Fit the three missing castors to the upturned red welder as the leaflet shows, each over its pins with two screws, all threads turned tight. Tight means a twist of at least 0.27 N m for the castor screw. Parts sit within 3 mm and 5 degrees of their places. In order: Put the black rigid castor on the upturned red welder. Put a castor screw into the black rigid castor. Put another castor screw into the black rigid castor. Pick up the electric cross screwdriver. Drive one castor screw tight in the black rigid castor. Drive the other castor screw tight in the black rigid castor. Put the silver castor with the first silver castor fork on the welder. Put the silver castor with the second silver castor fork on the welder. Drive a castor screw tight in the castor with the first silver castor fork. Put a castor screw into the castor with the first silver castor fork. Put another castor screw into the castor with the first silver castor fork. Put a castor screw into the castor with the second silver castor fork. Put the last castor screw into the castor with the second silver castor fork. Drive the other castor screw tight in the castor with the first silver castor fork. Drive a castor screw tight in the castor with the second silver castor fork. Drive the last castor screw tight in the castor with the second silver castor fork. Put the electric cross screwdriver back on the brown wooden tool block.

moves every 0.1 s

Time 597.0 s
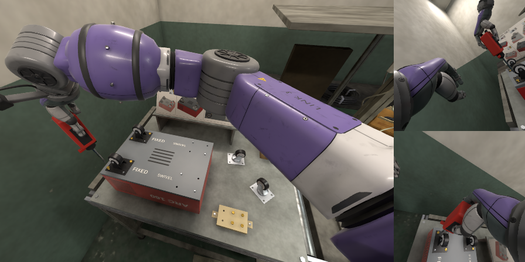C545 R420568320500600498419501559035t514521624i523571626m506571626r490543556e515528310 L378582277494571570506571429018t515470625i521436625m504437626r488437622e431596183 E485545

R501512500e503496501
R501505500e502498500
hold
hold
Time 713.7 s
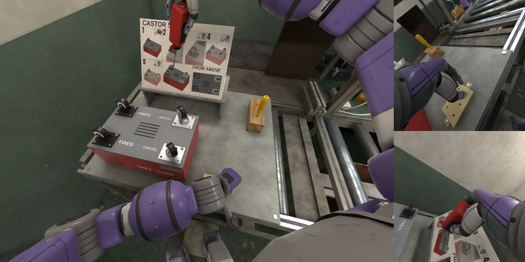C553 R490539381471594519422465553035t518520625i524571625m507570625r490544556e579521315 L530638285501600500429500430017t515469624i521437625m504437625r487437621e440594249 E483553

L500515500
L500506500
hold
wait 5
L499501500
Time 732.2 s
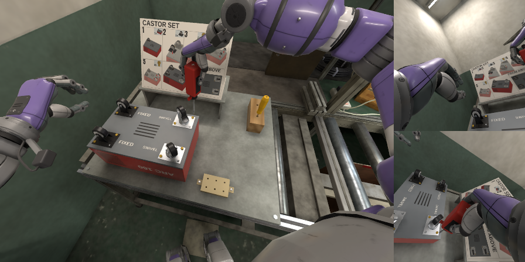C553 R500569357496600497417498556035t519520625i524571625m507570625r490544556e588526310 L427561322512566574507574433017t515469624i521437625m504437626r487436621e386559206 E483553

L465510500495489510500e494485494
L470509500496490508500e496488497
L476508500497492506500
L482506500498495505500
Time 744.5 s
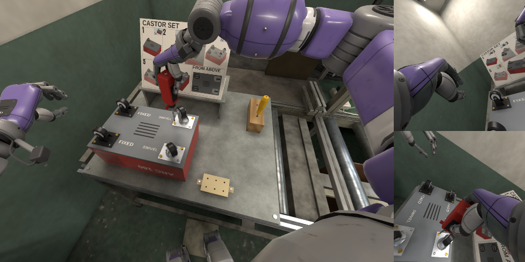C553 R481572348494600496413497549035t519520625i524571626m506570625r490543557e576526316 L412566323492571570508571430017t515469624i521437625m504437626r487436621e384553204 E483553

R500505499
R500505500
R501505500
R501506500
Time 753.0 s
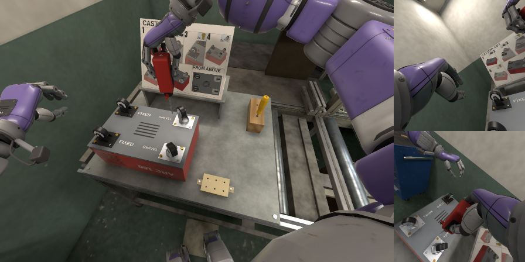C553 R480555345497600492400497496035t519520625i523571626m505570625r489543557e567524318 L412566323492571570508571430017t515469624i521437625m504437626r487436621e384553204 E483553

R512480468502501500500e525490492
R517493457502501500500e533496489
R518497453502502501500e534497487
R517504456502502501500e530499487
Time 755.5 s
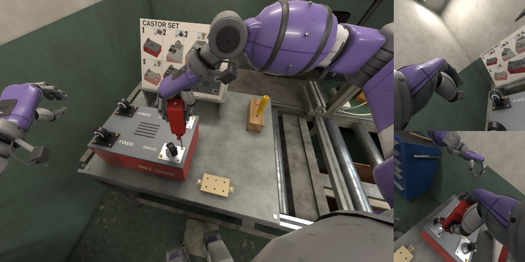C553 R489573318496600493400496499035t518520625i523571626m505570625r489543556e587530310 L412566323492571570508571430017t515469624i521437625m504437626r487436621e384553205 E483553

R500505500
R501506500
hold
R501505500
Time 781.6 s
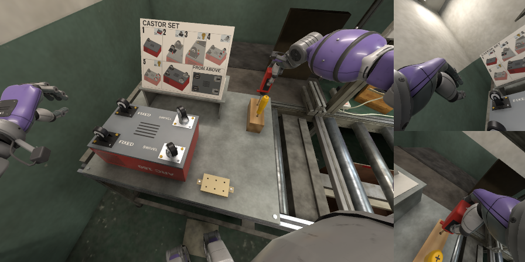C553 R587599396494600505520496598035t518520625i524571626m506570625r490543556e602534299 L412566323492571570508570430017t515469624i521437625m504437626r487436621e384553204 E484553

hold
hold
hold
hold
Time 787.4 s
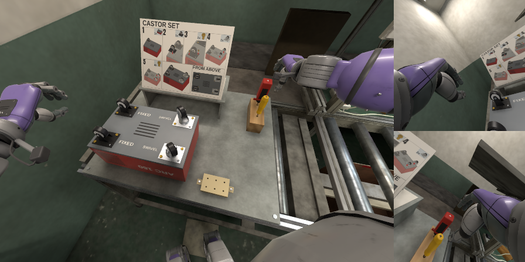C553 R580581372507590543519456588075t515501625i524592626m506591625r490540566e620529274 L412566323492571570508571430017t515469624i521437625m504437626r487436621e384553204 E483553

R494494476510500497500
R495495481508500497500
R496496485506500497500
R497498490504500499500
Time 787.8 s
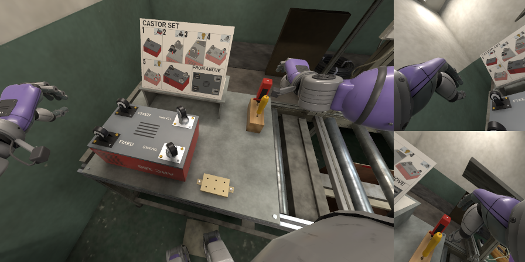C553 R578578363512583555517444581075t515501625i524592626m506591625r490540566e622527269 L412566323492571570508571430017t515469624i521437625m504437626r487436621e384553204 E483553

hold
hold
hold
hold
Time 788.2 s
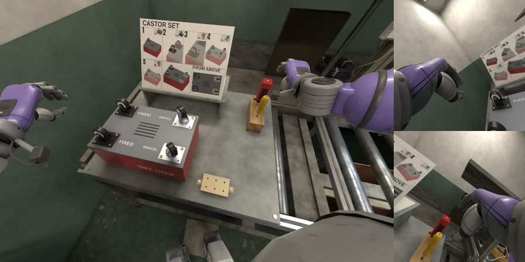C553 R578577362512582556517443580075t515501625i524592626m506591625r490540566e622527268 L412566323492571570508571430017t515469624i521437625m504437626r487436621e384553204 E483553

hold
hold
hold
hold
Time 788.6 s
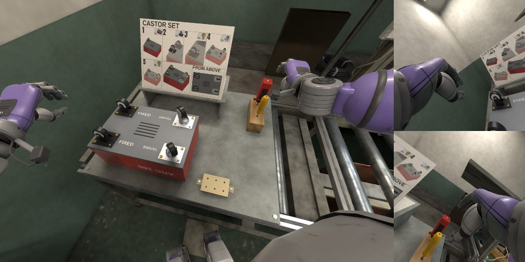C553 R578577362511582556517443580075t515501625i524592626m506591625r490540566e622527269 L412566323492571570508571430017t515469624i521437625m504437626r487436621e384553205 E483553

hold
hold
hold
hold
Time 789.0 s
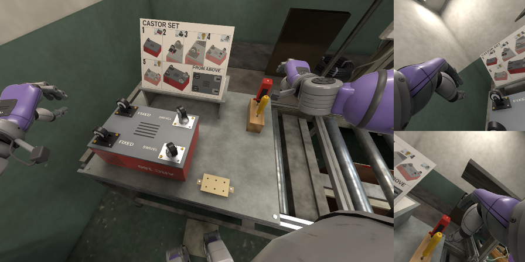C553 R578577362511582556517443580075t515501625i524592626m506591625r490540566e622527268 L412566323492571570508571430017t515469624i521437625m504437626r487436621e384553204 E483553

done
